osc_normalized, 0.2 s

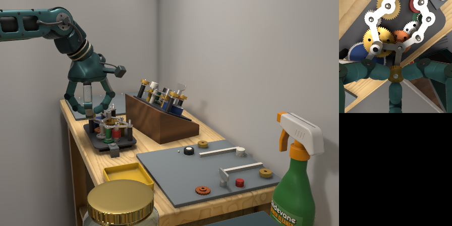R 268 200 65, 1 0 -100, -78 -62 -1, 19, tips 0 -17 136, 16 9 136, -15 9 137. Base. Camera 458 -701 379, 1 95 -32, 100 -1 1

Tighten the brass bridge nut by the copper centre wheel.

[-0.005, -0.001, 0.000, 0.001, 0.013, -0.435, 0.95, 0.000, -0.006, 0.000, -0.003, -0.004, -0.008, 0.010, -0.003, -0.008, 0.000, 0.000, 0.000]
